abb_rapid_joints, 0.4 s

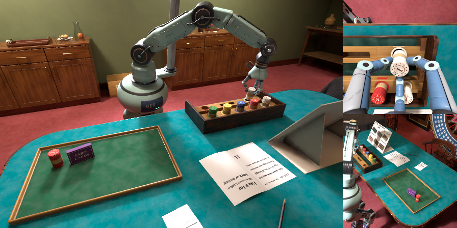R joints -48 47 67 1 65 -2, 354 480 101, -17 3 -98, 64 76 -9, 32, tips 0 -25 146, 20 12 146, -20 12 146. Torso joints 218. Base. Camera 1025 -402 558, -76 41 -51, 48 88 -2
MoveAbsJ [-48.5,47.1,66.8,1.2,64.8,-1.7], vmax, fine, tool0;
g_MoveTo 32.1;
Set_thumb [0.0,-24.9,145.7];
Set_index [20.3,12.3,145.8];
Set_middle [-20.2,11.9,145.7];
Set_torso [217.7];
Set_base [0.0,0.0,0.0];

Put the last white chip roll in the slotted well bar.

MoveAbsJ [-48.4,47.7,67.0,1.2,64.4,-1.6], vmax, fine, tool0;
g_MoveTo 17.6;
Set_thumb [0.0,-1.5,134.2];
Set_index [-8.6,-4.0,127.8];
Set_middle [7.9,-4.1,128.6];
Set_base [-0.2,-0.1,0.0];
